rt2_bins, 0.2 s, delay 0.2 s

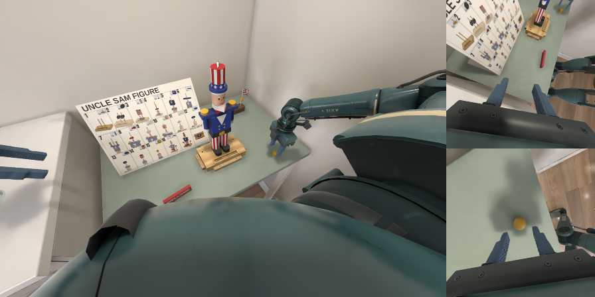R 348 -445 52, 0 0 -100, -98 20 0, 48. L 461 250 283, 10 -56 -82, -99 -16 -1, 51. Base. Head -29 52. Camera 95 -36 575, 54 -30 -78, -48 -88 0

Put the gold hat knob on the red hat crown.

0 127 126 117 128 128 128 143 128 128 128 128 128 128 137 128 128 128 128 128
